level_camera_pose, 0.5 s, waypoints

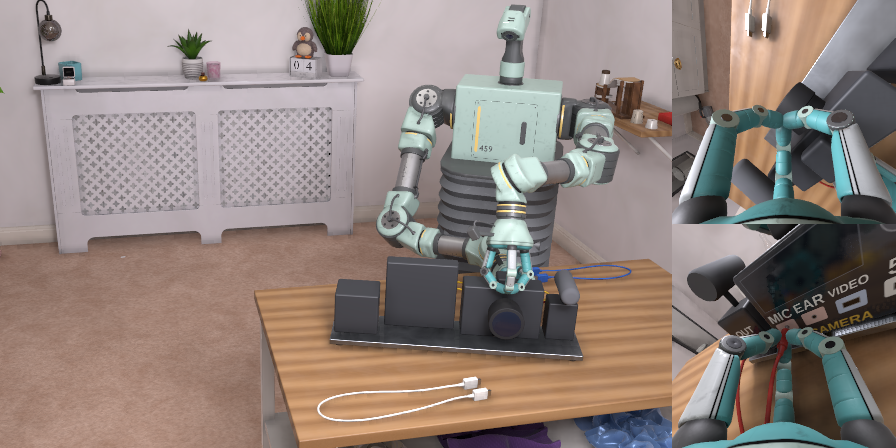R 430 803 1583, 12 11 -99, -49 87 4, 6, tips 0 -12 146, 10 6 146, -9 5 146. L 361 718 1472, -5 91 -42, -82 21 54, 0, tips 0 7 134, 7 -4 134, -7 -5 134. Base. Camera 854, 1 36 93, 100 -2 0
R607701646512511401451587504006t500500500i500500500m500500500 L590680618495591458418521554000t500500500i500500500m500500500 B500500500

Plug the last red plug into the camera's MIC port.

R607701644512511401451587504000t500514492i481489487m518490488 L590681618495591458418521554000t500496497i496503497m504503497
